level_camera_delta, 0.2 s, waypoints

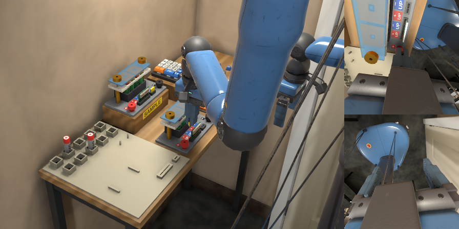R 363 777 1067, 0 100 0, 58 0 82, 94. L 80 777 1027, 0 100 0, 85 0 -52, 4. Base. Camera 876, 2 60 80, 100 -3 0

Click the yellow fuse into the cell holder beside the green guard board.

R500500500 L526501543500500500497 B500500500
